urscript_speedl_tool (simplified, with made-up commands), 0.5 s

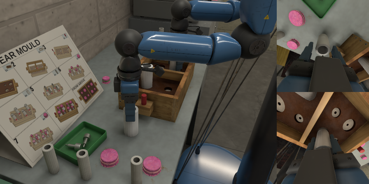R 156 445 883, 0 100 0, -41 0 91, 47. L -25 456 582, 0 100 0, -2 0 100, 65. Base. Camera 555, 0 55 83, 100 0 0

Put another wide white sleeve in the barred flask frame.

right: speedl(in_tool([-0.001, 0.000, 0.040, 0.00, 0.00, 0.00]), a=5)
right: rq_move(135)
left: speedl(in_tool([-0.002, 0.000, 0.081, 0.00, 0.00, 0.00]), a=5)
left: rq_move(78)
set_base([0.000, 0.000, 0.000])
